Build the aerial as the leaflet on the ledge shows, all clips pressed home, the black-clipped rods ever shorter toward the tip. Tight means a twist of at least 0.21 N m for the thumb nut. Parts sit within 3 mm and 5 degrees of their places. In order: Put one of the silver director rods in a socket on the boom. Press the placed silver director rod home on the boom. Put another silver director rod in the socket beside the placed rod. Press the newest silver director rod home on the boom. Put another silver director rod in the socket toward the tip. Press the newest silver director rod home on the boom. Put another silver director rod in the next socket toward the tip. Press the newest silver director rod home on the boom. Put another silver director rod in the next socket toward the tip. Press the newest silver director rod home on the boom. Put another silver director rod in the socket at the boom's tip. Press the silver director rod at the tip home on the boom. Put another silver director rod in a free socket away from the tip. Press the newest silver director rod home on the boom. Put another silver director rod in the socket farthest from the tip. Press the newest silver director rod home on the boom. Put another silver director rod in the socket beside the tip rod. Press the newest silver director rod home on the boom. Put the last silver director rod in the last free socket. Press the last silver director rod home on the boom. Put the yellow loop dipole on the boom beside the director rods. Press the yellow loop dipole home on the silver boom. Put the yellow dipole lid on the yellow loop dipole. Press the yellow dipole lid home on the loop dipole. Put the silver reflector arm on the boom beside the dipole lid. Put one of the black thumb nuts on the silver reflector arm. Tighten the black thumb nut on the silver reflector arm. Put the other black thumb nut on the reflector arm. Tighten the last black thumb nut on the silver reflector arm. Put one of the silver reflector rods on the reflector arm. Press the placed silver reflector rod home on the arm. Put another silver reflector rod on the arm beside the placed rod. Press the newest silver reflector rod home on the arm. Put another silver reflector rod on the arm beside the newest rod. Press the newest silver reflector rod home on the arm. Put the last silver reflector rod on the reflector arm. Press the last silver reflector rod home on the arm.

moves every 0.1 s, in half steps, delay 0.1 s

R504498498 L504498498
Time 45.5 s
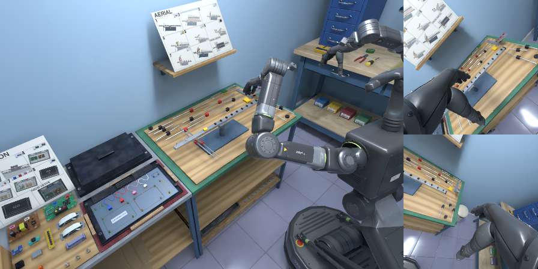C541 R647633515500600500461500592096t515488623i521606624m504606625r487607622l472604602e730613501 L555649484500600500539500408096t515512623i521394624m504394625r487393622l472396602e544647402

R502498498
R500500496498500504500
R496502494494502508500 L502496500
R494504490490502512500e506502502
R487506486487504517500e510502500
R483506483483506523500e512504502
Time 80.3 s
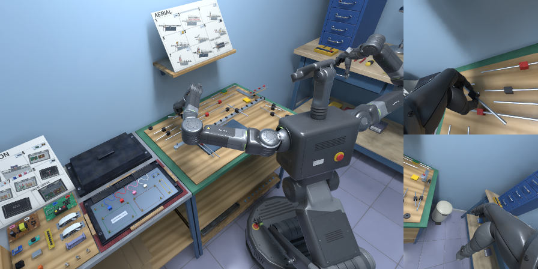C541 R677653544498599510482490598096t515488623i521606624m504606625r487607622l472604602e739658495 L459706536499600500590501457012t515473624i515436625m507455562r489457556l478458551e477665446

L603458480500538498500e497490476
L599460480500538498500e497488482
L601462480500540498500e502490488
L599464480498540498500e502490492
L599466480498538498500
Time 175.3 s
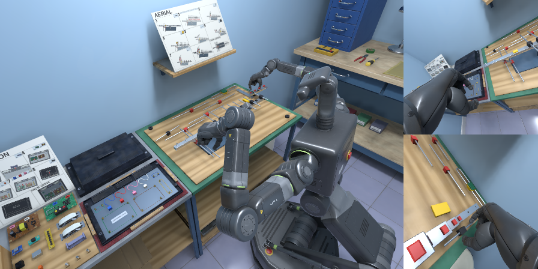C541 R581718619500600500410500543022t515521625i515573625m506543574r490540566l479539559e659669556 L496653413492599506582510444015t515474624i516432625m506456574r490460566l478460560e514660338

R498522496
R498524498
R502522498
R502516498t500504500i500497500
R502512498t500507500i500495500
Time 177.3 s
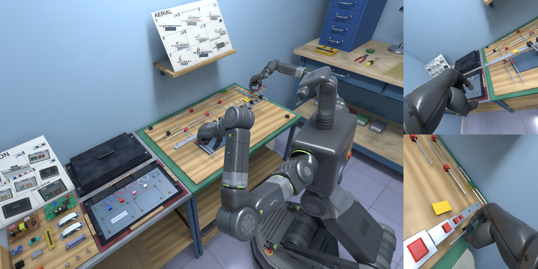C541 R582717619500600500410500545011t515529624i515566625m506544565r491541558l479540552e660669556 L496653413492599506582510444015t515474624i516432625m506456574r490460566l478460560e514660338

R526424507500504500500m500501498r499501498
R532412501
R532408489500504498500
R518410459500500498500i502487497m500501499r500502499l500501500
R501418432
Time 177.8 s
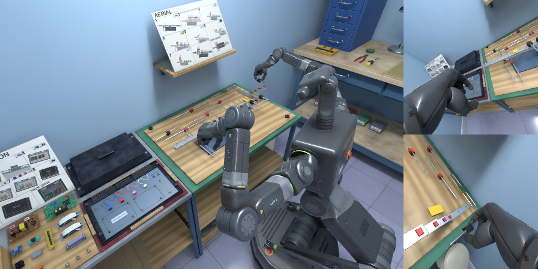C541 R588697619500600500412500547011t515529624i515566625m506545563r490542556l478541551e663663555 L497653413492599506582510444015t515474624i516432625m506456574r490460566l478460560e514660338

R485436411500496500500
R470454399498494500500e526486489
R462470393498492500500e518484491
R456478394500490500500
R454490394500490500500
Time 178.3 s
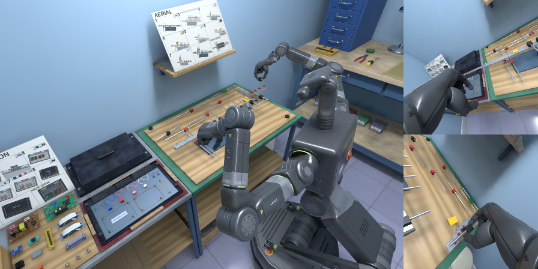C541 R582684594500600500409500542012t515529624i515566625m506545563r490543556l478542551e670659553 L496653412492599506582510444015t515474624i516432625m506456574r490460566l478460560e514660338

R454496396498490500500
R460504397498492500500
R468508399498494500500e492492500
R481510409e498490498
R489512422
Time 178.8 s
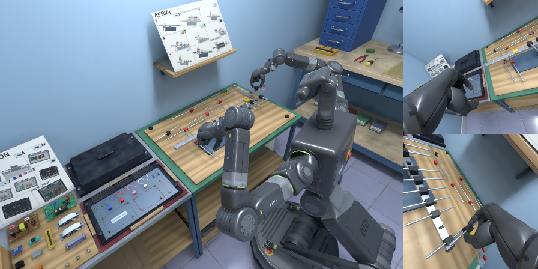C541 R572685567501600500407501536012t515529624i515566625m506545563r490543556l478542551e670658553 L496653412492599506582510444015t515474624i516432625m506456574r490460566l478460560e514660338

R494518440
R496522456 L502498500
R499520474
R502514488
R502508496
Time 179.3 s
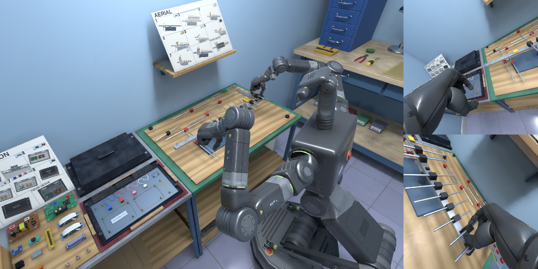C541 R570690555501600500407501536012t515529624i515566625m506545563r490543556l478542551e670658552 L496653412492599506582510444015t515474624i516432625m506456574r490460566l478460560e514661338

hold
hold
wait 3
R500500500
hold
hold
